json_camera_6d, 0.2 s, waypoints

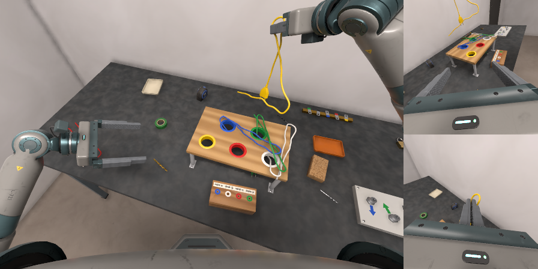R 218 -309 527, -24 -39 89, 96 -23 16, 3. L -206 24 593, 87 0 50, 31 78 -55, 128. Base. Head 0 54. Camera 744, 0 -58 -82
{"right": {"position": [0.218, -0.309, 0.527], "rotation": [-0.140, -0.894, -0.426, 0.961, -0.226, 0.158], "gripper": 0.003}, "left": {"position": [-0.206, 0.024, 0.593], "rotation": [0.388, -0.631, -0.672, 0.311, 0.776, -0.549], "gripper": 0.128}, "base": [0.000, 0.000, 0.000], "head": [0.000, 0.950]}

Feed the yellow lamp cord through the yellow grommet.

{"right": {"position": [0.218, -0.309, 0.527], "rotation": [-0.140, -0.894, -0.426, 0.961, -0.226, 0.158], "gripper": 0.000}, "left": {"position": [-0.206, 0.024, 0.593], "rotation": [0.388, -0.631, -0.672, 0.311, 0.776, -0.549], "gripper": 0.128}, "base": [0.000, 0.000, 0.000], "head": [0.000, 0.948]}
